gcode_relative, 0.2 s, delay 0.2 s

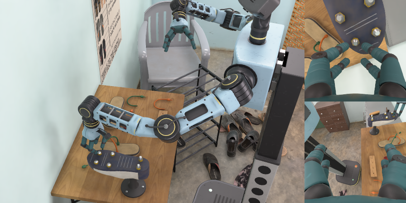R 389 -101 418, -30 80 -51, 95 24 -19, 112, tips 19 -66 131, 19 66 131, -19 66 131, -19 -66 131. L 571 413 198, 0 0 -100, 27 96 0, 23, tips 19 19 131, 19 -20 131, -19 -19 131, -19 20 131. Base. Camera -13 1266 1341, 27 -70 -66, -93 -37 0

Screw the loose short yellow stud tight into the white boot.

T2 G91 G1 X0.2 Y-0.1 Z-3.8 A-0.2 B0.0 C0.1 S23.1
